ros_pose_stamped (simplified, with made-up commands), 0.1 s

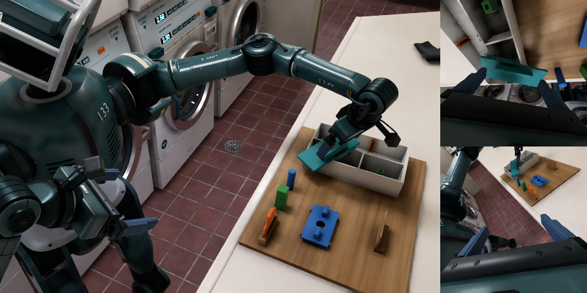R 345 -62 1306, 5 81 -59, 97 -18 -16, 110. L 499 467 1166, -32 21 -92, -30 -95 -11, 110. Base. Camera 750 -328 1823, -47 59 -65, 78 63 1
right_pose: {position: {x: 0.3446, y: -0.0624, z: 1.3059}, orientation: {x: -0.709, y: -0.539, z: -0.298, w: 0.343}}
right_gripper: {position: 0.1100}
left_pose: {position: {x: 0.4985, y: 0.4666, z: 1.1664}, orientation: {x: -0.971, y: 0.139, z: 0.178, w: 0.084}}
left_gripper: {position: 0.1100}
base: {forward: 0.0000, left: 0.0000, turn_left: 0.000}

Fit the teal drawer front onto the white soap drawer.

right_pose: {position: {x: 0.3445, y: -0.0622, z: 1.3059}, orientation: {x: -0.709, y: -0.539, z: -0.298, w: 0.343}}
left_pose: {position: {x: 0.4924, y: 0.4694, z: 1.1514}, orientation: {x: -0.971, y: 0.139, z: 0.176, w: 0.084}}
base: {forward: -0.0001, left: -0.0002, turn_left: 0.000}
